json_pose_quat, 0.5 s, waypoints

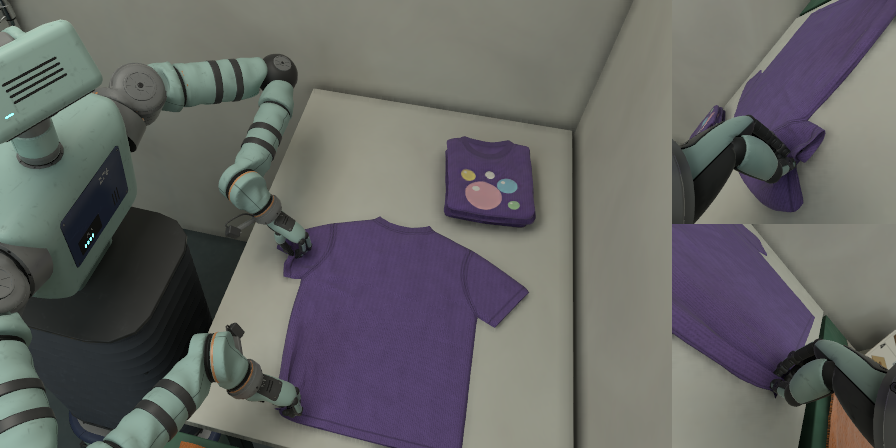R 486 -175 12, 0 0 -100, 100 0 0, 0, tips 16 37 102, 20 48 104, 4 46 103. L 404 148 12, 0 0 -100, -100 0 0, 0, tips 12 -36 102, 14 -47 104, 3 -46 103. Base. Camera 671 -514 1018, -16 60 -79, 97 25 0
{"right": {"position": [0.486, -0.175, 0.012], "rotation": [0.001, 0.706, 0.709, 0.002], "gripper": 0.000, "thumb": [0.016, 0.037, 0.102], "index": [0.020, 0.048, 0.104], "middle": [0.004, 0.046, 0.103]}, "left": {"position": [0.404, 0.148, 0.012], "rotation": [0.000, 0.707, -0.707, 0.001], "gripper": 0.000, "thumb": [0.012, -0.036, 0.102], "index": [0.014, -0.047, 0.104], "middle": [0.003, -0.046, 0.103]}, "base": [0.000, 0.000, 0.000]}

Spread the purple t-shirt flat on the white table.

{"right": {"position": [0.488, -0.175, 0.017], "rotation": [0.001, 0.706, 0.708, 0.001], "thumb": [0.017, 0.056, 0.092], "index": [0.017, 0.033, 0.097], "middle": [0.004, 0.042, 0.101]}, "left": {"position": [0.408, 0.148, 0.024], "rotation": [0.000, 0.707, -0.707, -0.001], "thumb": [0.016, -0.057, 0.091], "index": [0.017, -0.031, 0.097], "middle": [0.004, -0.040, 0.100]}}
